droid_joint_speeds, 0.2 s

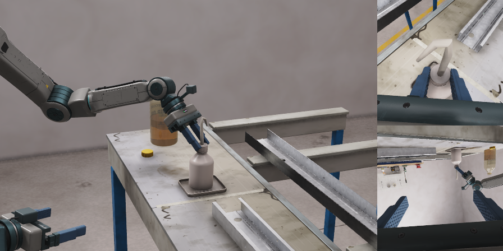R joints 31 10 68 87 -81 -79, 709 -143 1110, 26 95 -17, -96 26 0, 110. L joints 28 31 76 41 -63 162, 750 477 1076, 69 -12 -71, -17 -99 0, 32. Torso joints 943. Camera 1484 -1106 1771, -41 84 -34, 90 44 0

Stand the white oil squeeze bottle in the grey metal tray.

[0.00, 0.00, 0.00, 0.00, 0.00, 0.00, 0.00, 0.00, 0.00, 0.00, 0.00, 0.00, 0.00, 0.38, 0.000]
